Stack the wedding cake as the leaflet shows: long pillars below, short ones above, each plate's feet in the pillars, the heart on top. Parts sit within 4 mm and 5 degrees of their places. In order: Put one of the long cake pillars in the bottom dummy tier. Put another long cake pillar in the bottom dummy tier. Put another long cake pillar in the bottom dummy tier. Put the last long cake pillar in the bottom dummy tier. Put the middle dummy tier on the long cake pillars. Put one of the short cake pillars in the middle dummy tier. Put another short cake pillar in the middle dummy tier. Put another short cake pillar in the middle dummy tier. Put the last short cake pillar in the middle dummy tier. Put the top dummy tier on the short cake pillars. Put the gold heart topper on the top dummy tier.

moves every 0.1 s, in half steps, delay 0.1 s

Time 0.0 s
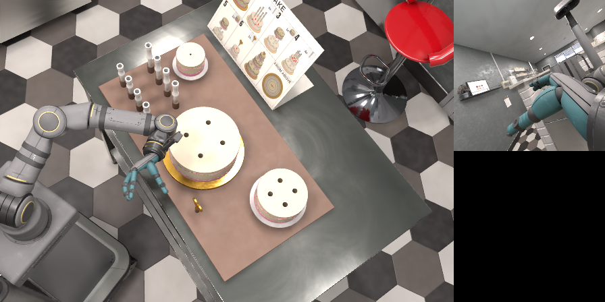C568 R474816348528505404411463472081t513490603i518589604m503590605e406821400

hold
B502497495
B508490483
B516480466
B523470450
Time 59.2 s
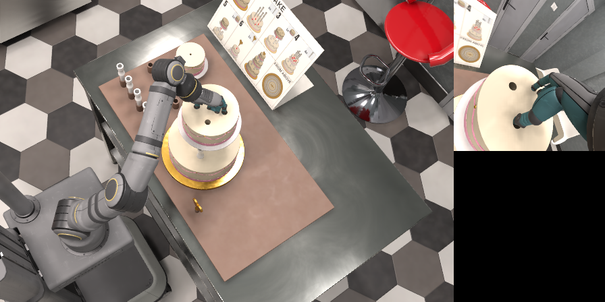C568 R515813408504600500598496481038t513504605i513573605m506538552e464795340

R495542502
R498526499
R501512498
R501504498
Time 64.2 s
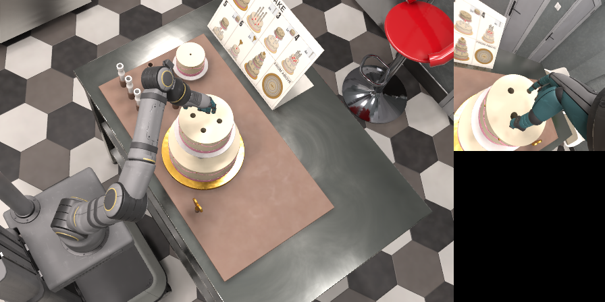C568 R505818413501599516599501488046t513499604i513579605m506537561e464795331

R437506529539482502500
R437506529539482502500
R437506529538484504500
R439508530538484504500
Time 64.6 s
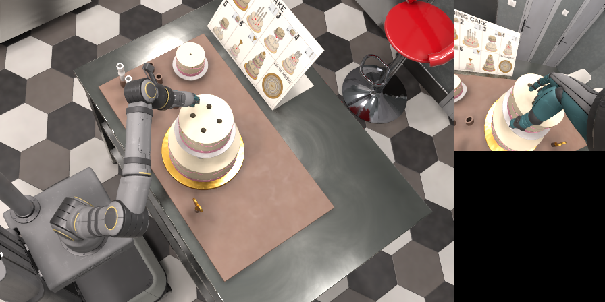C568 R495819418498593536600503498046t513499604i513579605m506537562e465797324

R439508530538482504500
R439510530539482502500
R439510530539482502500
R441510531538482504500
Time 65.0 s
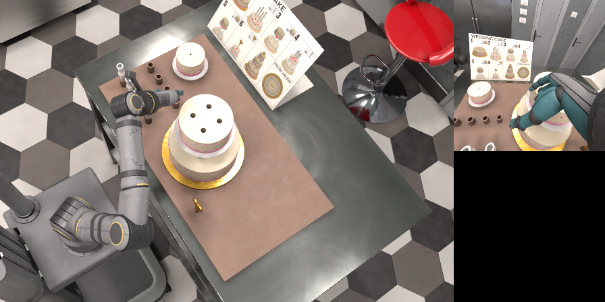C568 R483820424492582557600503509046t513499604i513579605m506537562e467802317

R443508530536484503500
R448508528533486504500
R460506522525488502500
R474504515519490502500
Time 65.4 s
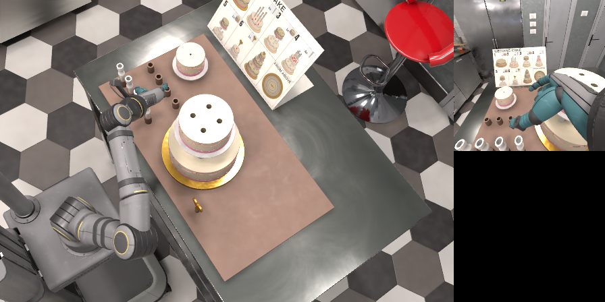C568 R471821430485566573598501520046t513499604i513579605m506537562e470807314

R488502508
hold
R500500500
hold
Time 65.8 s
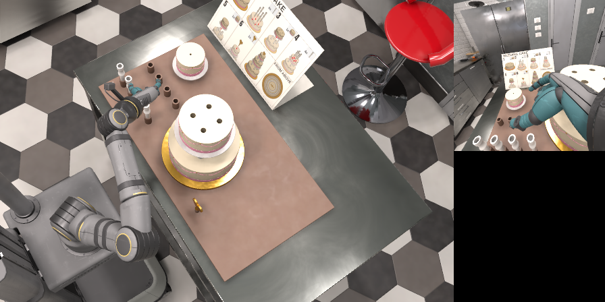C568 R468822433481560578597500524046t513499604i513579605m506537562e470808313

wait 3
R502500501
hold
hold
B499497500
B494487500
B488473500
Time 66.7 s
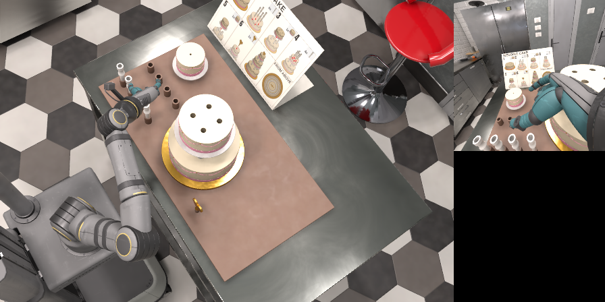C568 R468822432481560577597500524046t513499604i513579605m506537562e471808311

B482460500
B478451500
B476445500
B476445500
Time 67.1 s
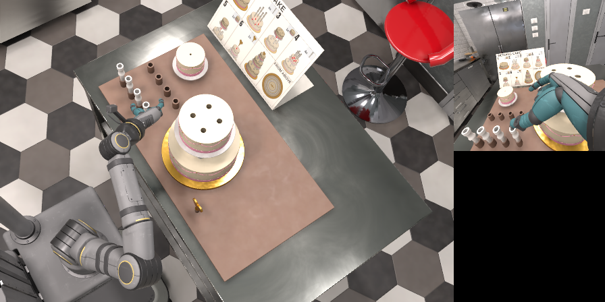C568 R471822413481560578597500524046t513499604i513579605m506537562e473808297

B478448500
B481456501
B486468501
B492482500
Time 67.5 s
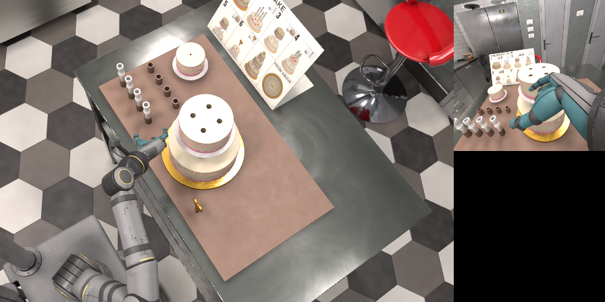C568 R474822391481560578597500524046t513499604i513579605m506537562e477808274

hold
R501502507
hold
hold
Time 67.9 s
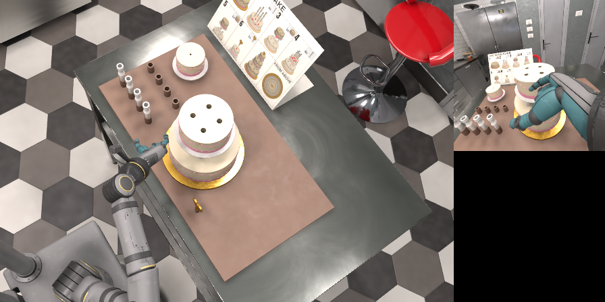C568 R475822389481560578597500524046t513499604i513579605m506537562e478808269

hold
R500510511t500505500i500495500
R497522527t500511500i500489500
R493538550t500512500i500488500
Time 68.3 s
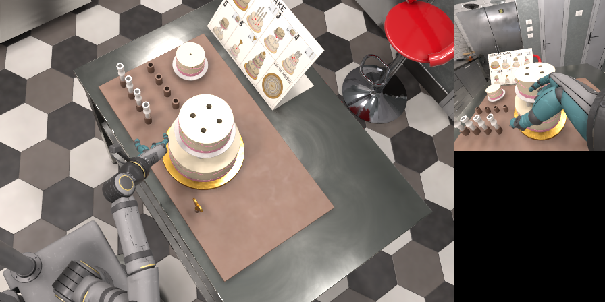C568 R474823390481560578597500524042t513501605i513576605m506537562e478808269

R490552568t500511500i500489500
R488564582t500508500i500495500
R485572588t500502500i500496500
R485576588t500501500e502488604
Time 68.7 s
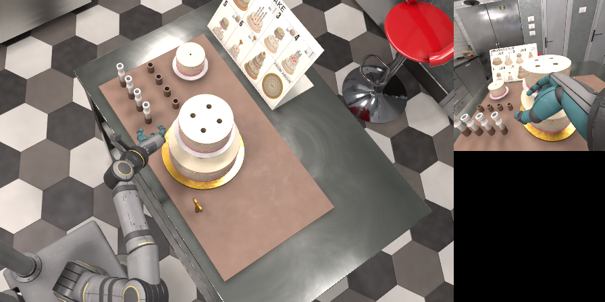C568 R472833402480560577597500524024t513514605i513564605m506537562e478803280

R487582584t500499500e509506604
R489588574t500507499i500492499e514522598
R491590564t500502500i500499500e515532590
R491578551i500501500e513536576
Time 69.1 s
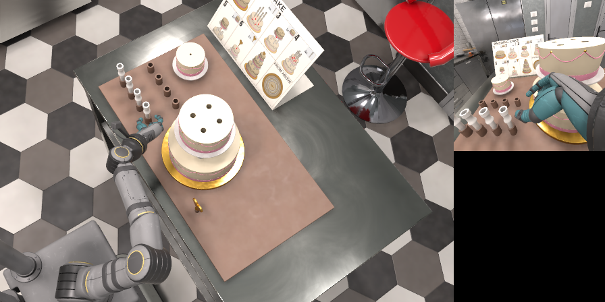C568 R470848417480560577597500524019t513516604i513559605m506537562e479803299

R492560542502502501500
R493538530
R496522518
R499510508
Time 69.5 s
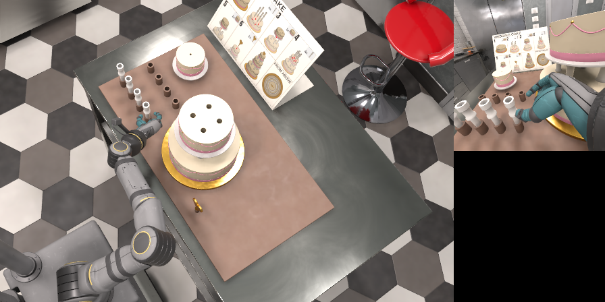C568 R468859425481560578597500524021t513516605i513562605m506537562e480809311

R500504504
hold
hold
hold
hold
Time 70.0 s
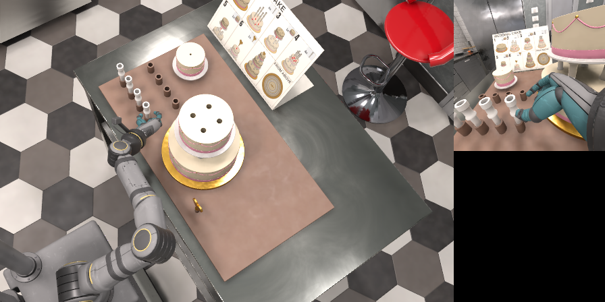C568 R468860426481560578597500524021t513516605i513562605m506537562e480810313

hold
R499506508
R496514518
R494522528498500499500
R494524533t500503500i500497500
R495522531t500505500i500495500
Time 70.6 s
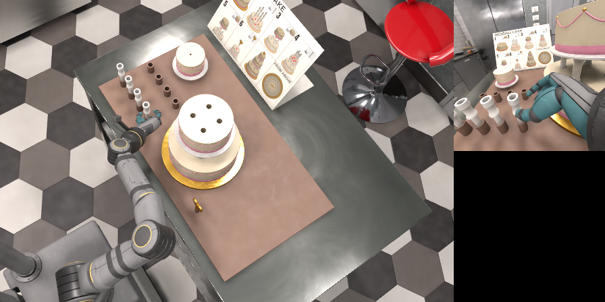C568 R467862429481560578597500524021t513516605i513562605m506537562e480811316

R496520524i500495500
Rt500505500i500495500
Rt500505500i500495500
Ri500495500
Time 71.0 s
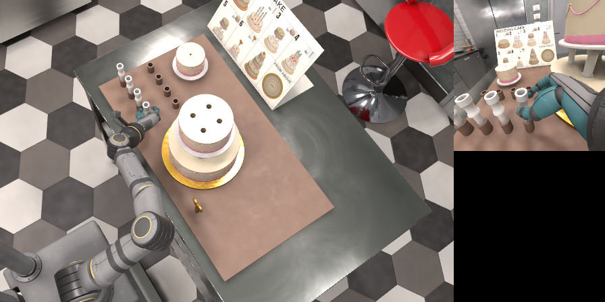C568 R466866434481561577597500524014t513521605i513557605m506537562e479814321

Rt500504500i500495500
Rt499504500i500495500
Rt500505500i501494500
Rt500504499i501496499
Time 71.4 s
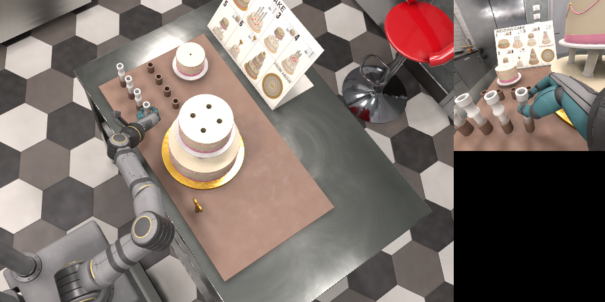C568 R466866434481561577597500524007t513525605i513552606m506537562e479814321

Rt501507497i501492497m500500498
Rt501510497i501491496m500500497
hold
Rt501511497i502490497m500500497
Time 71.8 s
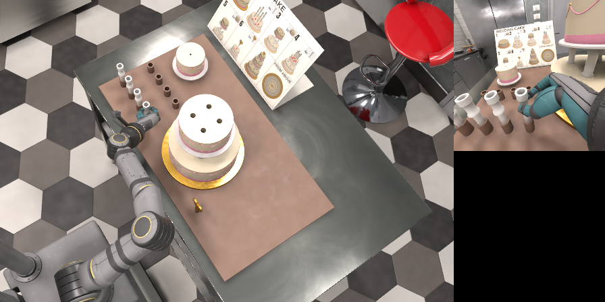C568 R466866434481561577597500524006t513525604i513551605m506537560e479814321

hold
Rm500500497
R501496498
hold
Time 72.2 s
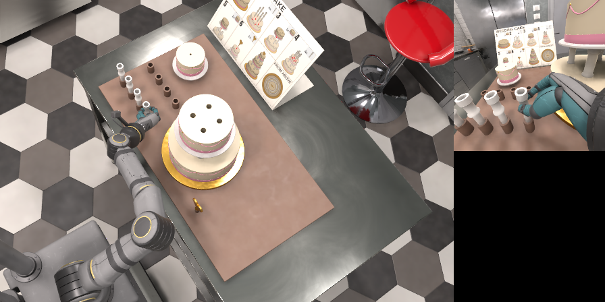C568 R466866434481561577597500524005t513526604i514551605m506537557e479814321

Rm500500498
hold
hold
R501484498m500501498
R501466498
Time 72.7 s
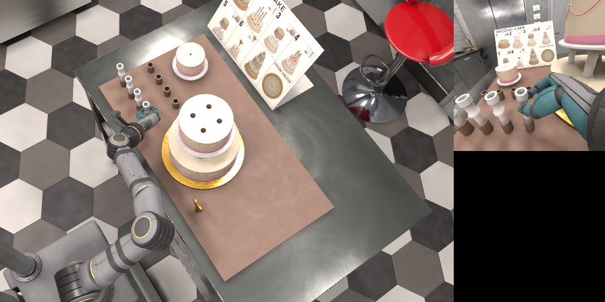C568 R466866434481561577597500524005t513526604i514551606m506537555e479814321

R501438498e493478486
R503418499
R503404497
R506400496
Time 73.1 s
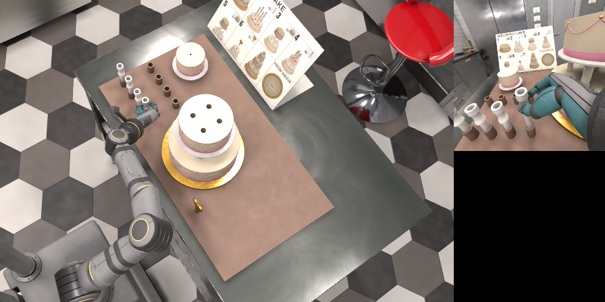C568 R466857434481561577597500523006t513526604i514551606m506538553e478810319

R513400495e487470475
R518402493e492476474
R529402489e494480473
R534400487e494482473
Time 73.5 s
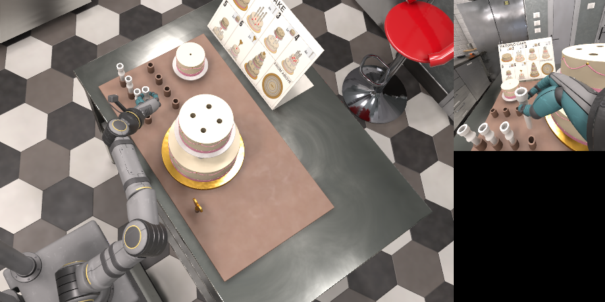C568 R468839433481561577597500523006t513526604i514551606m506538553e475804314

R545398483e496486474
R555396480e500492476
R565400476
R572404475
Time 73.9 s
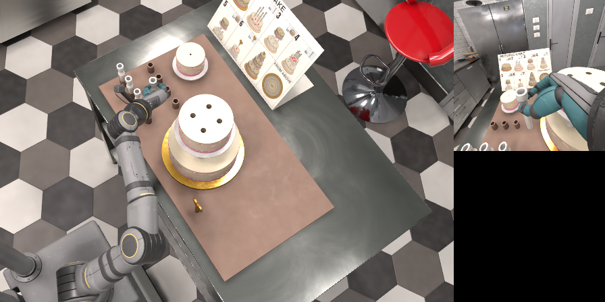C568 R476820430481561577597500523006t513526604i514551606m506538553e475801310

R578410473t502510498
R580412472
R580414472
R581414470
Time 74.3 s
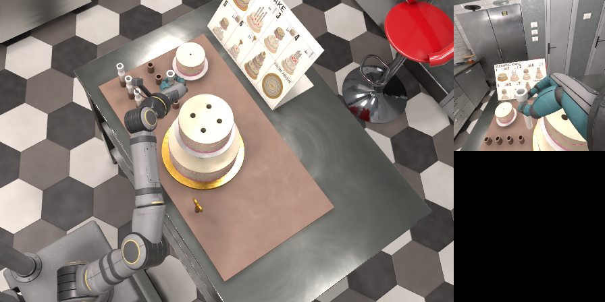C568 R489803426481561577597500523006t513526605i514551605m506538553e476802307

R585422470
R591438468
R585486472
R572532475
